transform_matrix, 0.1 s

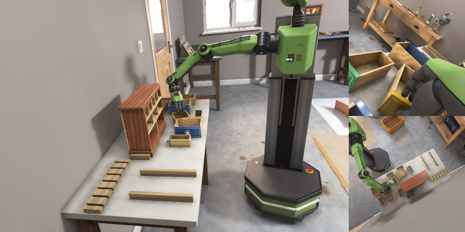R 300 -619 49, 17 11 -98, 80 56 20, 24, tips 16 28 124, 21 67 125, 4 67 125, -12 68 121. Base. Camera 1529 -38 663, -81 -42 -42, -41 91 -11
matrix: -0.571 0.804 0.168 0.300 0.821 0.561 0.108 -0.619 -0.007 0.200 -0.980 0.049; gripper: 0.024; thumb: 0.016 0.028 0.124; index: 0.021 0.067 0.125; middle: 0.004 0.067 0.125; ring: -0.012 0.068 0.121
base: 0.000 0.000 0.000

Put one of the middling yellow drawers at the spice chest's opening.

matrix: -0.571 0.803 0.169 0.300 0.821 0.561 0.109 -0.619 -0.007 0.201 -0.980 0.049; thumb: 0.015 0.029 0.124; index: 0.021 0.065 0.125; middle: 0.004 0.065 0.125; ring: -0.012 0.066 0.121
